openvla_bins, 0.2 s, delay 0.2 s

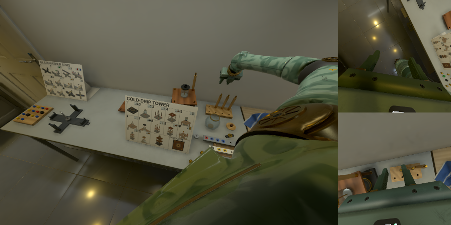R 367 -202 748, 8 23 97, 98 15 -12, 37. L -497 177 99, -22 38 90, 81 -44 38, 78. Base. Head -36 49. Camera 692, 0 -66 -75

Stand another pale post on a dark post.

129 137 138 128 128 128 85 128 128 128 128 128 128 180 128 128 128 128 128
